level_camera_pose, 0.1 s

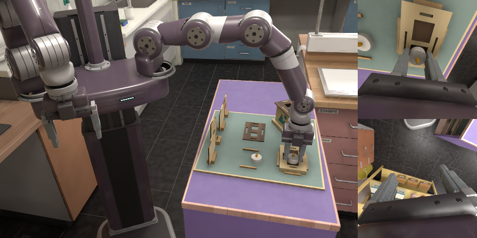R -284 440 619, 0 100 0, 96 0 28, 94. L 354 721 828, 0 100 1, 96 0 -28, 36. Base. Camera 773, -4 55 84, 100 7 0
R429610405500600500596500528094 L588680457500600501596500472036 B500500500

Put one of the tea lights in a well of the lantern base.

L589681457500600501596500472033
